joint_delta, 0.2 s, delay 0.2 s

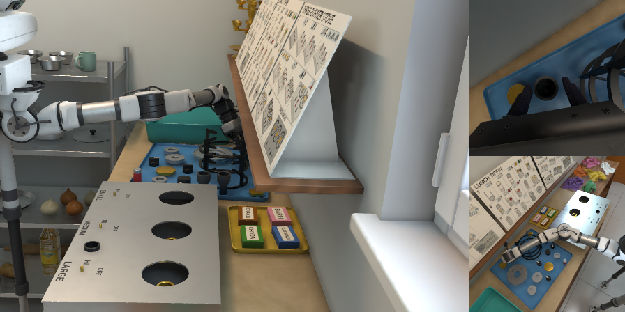R joints -4 98 -101 58 -108 80 -95, 911 317 69, 49 -17 -85, -34 -94 -1, 60. Torso joints 580. Base. Camera 767 -1458 667, 5 94 -33, 100 -4 5

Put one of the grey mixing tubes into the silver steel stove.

R500500500500500500500462
